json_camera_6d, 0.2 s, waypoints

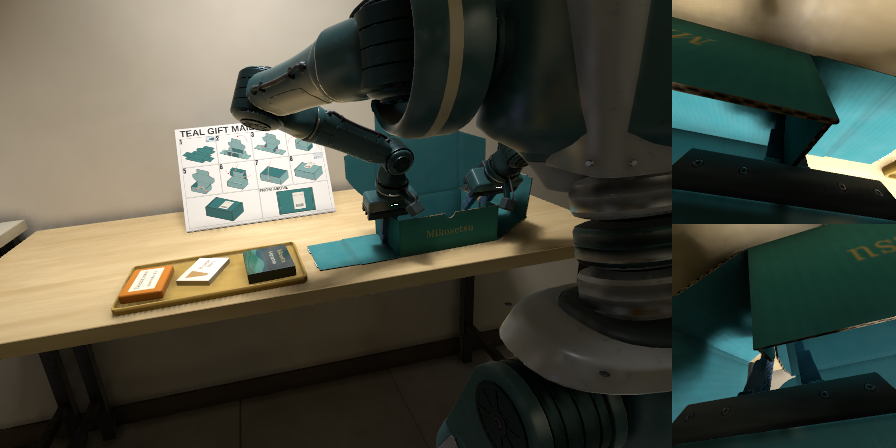R 331 -49 1019, -13 48 87, -97 14 -22, 30. L 117 30 984, 0 79 61, -97 16 -21, 3. Base. Camera 380, -8 -94 -33
{"right": {"position": [0.331, -0.049, 1.019], "rotation": [0.222, 0.868, -0.444, -0.967, 0.136, -0.217], "gripper": 0.030}, "left": {"position": [0.117, 0.030, 0.984], "rotation": [0.262, 0.590, -0.763, -0.965, 0.157, -0.209], "gripper": 0.003}, "base": [0.000, 0.000, 0.000]}

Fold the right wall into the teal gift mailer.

{"right": {"position": [0.334, -0.064, 0.994], "rotation": [0.229, 0.863, -0.450, -0.965, 0.138, -0.225], "gripper": 0.030}, "left": {"position": [0.118, 0.044, 0.989], "rotation": [0.264, 0.592, -0.762, -0.964, 0.163, -0.208], "gripper": 0.001}, "base": [0.000, 0.000, 0.000]}
